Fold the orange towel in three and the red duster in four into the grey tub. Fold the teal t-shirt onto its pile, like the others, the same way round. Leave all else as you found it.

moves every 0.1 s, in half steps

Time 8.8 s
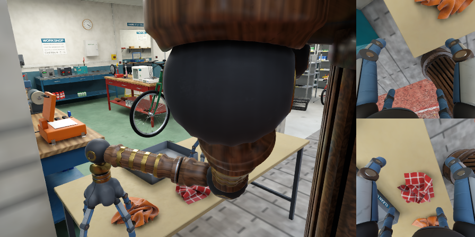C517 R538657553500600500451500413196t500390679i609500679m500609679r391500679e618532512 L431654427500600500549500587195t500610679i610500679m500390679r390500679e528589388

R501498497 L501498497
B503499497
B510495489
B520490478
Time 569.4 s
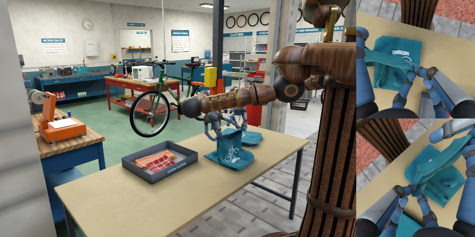C517 R609648656505585448435542563000t500489682i639500661m501509682r455500679e709587691 L565648619534590472512466407001t500509681i639500661m500489680r455500679e514578540

R541450456500500500500 L537452453506494495500
R541450456500500500500 L539452452505494493500
R540452454 L539452452505496493500e488498453
R540452454498500501500 L539452452506496495500e489496454
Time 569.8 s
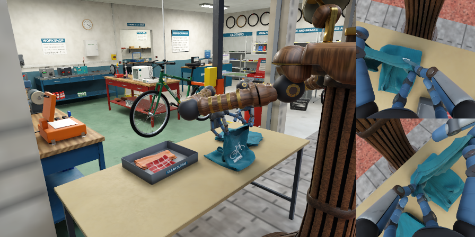C517 R618638647504586449435541564000t500489681i639500661m501509682r455500679e717585692 L574638609538590478515471406001t500509681i639500661m500489681r455500679e511578528

R541450456501500502500 L539452452506494495500e491498455
R540450454501500502500 L539452452505494493500e492496457
R538450455 L537450453504494494500
R537450457e521480503 L535452454502494495500
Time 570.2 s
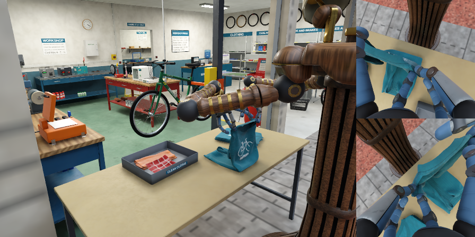C517 R626627637503586450434539564000t500489681i639500661m501509682r455500679e725582692 L582627599542589484518474405001t500509681i639500661m500489681r455500679e509576518

R534452461500500500500e515474504 L533454459503496496500
R532458464 L532460464503496496500
R524468472 L526468472503498496500
R517478480 L516476479503498496500
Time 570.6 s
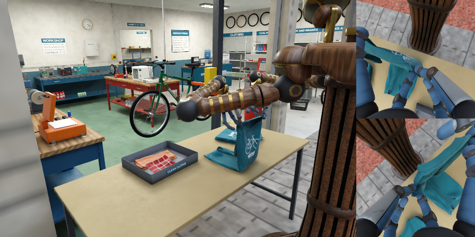C517 R632619630502587450434539565000t500489681i639500661m501509682r455500679e729577692 L588619592544589488520477405001t500509681i639500661m500489681r455500679e508574512

R508488489 L508488489
L503496496
R502498499
hold
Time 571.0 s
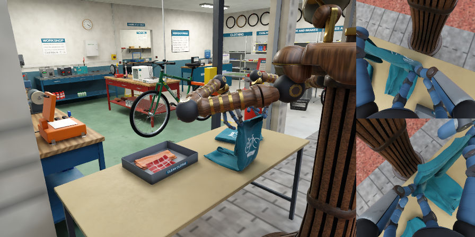C517 R633618629503586450434539564000t500489681i639500661m501509682r455500679e729576692 L589618592545589488521477405001t500509681i639500661m500489681r455500679e508574510

hold
hold
hold
hold
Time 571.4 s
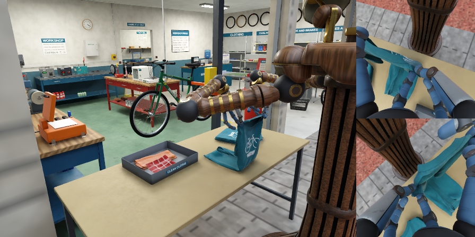C517 R633618629503586450434539564000t500489681i639500661m501509682r455500679e730576692 L589618592545589488521476405001t500509681i639500661m500489681r455500679e508574510

hold
hold
hold
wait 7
Li487500509
